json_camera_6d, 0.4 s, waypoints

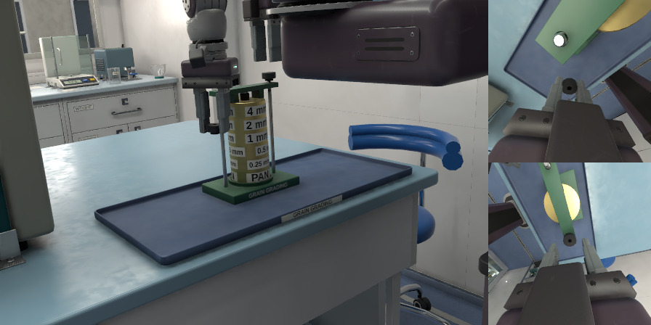R 50 -226 1051, 7 96 26, -53 -18 83, 48. L -55 -69 928, 6 96 28, 94 4 -33, 28. Base. Camera 351, -6 -96 -27
{"right": {"position": [0.050, -0.226, 1.051], "rotation": [-0.845, 0.193, -0.499, -0.530, -0.185, 0.827], "gripper": 0.048}, "left": {"position": [-0.055, -0.069, 0.928], "rotation": [0.332, -0.283, 0.900, 0.942, 0.040, -0.334], "gripper": 0.028}, "base": [0.000, 0.000, 0.000]}

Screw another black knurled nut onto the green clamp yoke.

{"right": {"position": [0.050, -0.226, 1.051], "rotation": [-0.845, 0.193, -0.499, -0.531, -0.186, 0.827], "gripper": 0.048}, "left": {"position": [-0.057, -0.160, 0.935], "rotation": [0.352, -0.280, 0.893, 0.934, 0.044, -0.355], "gripper": 0.018}, "base": [0.000, 0.000, 0.000]}
